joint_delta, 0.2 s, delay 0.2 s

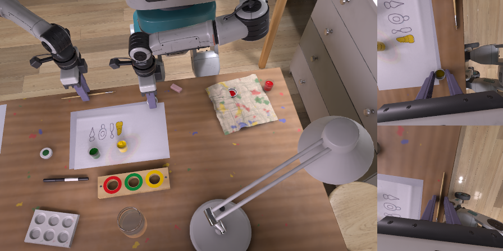R joints 104 96 -111 139 -96 87 134, 268 -359 764, 0 0 -100, -100 2 0, 26. L joints 95 -11 -100 86 -84 80 6, 335 -134 764, 0 0 -100, -100 0 0, 35. Torso joints 227. Base. Camera 924 -100 1629, -47 7 -88, 17 98 -1

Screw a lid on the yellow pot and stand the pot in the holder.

R534484559485606520446525 L519600550596500467501490 B500500500
